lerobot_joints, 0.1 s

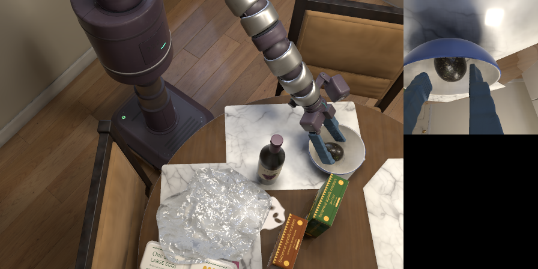R joints -50 30 29 10 45 5 -58, 821 129 67, 63 11 -77, -18 98 -1, 79. Torso joints 295. Camera 847 -491 1229, -31 28 -91, 77 63 -7
{"j1.pos": -49.6, "j2.pos": 29.9, "j3.pos": 28.8, "j4.pos": 10.1, "j5.pos": 44.9, "j6.pos": 5.3, "j7.pos": -58.3, "grip.pos": 68, "t1.pos": 294.6}

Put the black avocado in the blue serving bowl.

{"j1.pos": -49.1, "j2.pos": 26.4, "j3.pos": 30.5, "j4.pos": 12.6, "j5.pos": 36.7, "j6.pos": 3.4, "j7.pos": -59.4, "grip.pos": 73, "t1.pos": 297.1}
